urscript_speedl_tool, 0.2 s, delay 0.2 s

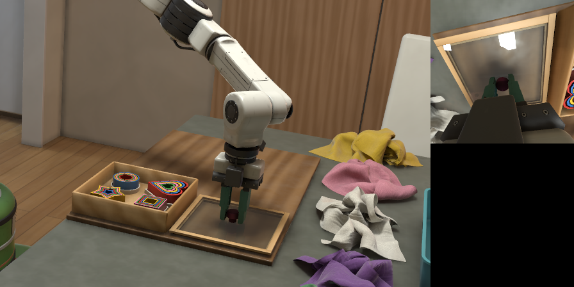R 102 604 1353, 0 100 0, -96 0 28, 27. Base. Camera 643, 3 32 95, 99 -11 0

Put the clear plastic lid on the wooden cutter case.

speedl(in_tool([-0.002, 0.008, -0.179, 0.00, 0.00, 0.00]), a=5)
rq_move(204)
set_base([0.000, 0.000, 0.00])
